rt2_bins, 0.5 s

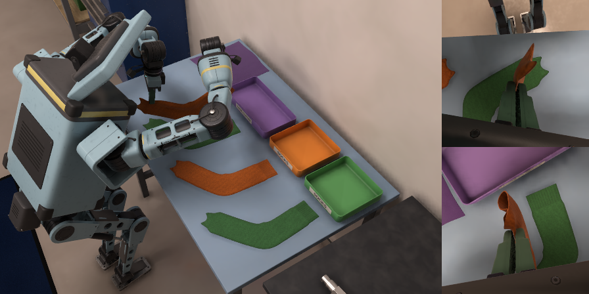R 574 -166 994, 15 1 -99, -43 -90 -7, 4. L 337 -43 990, -23 -3 -97, 42 90 -12, 3. Base. Camera -243 -1197 2167, 40 51 -76, 76 -64 -3

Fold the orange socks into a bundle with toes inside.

0 128 128 128 128 128 128 242 128 128 128 128 128 128 243 122 74 112
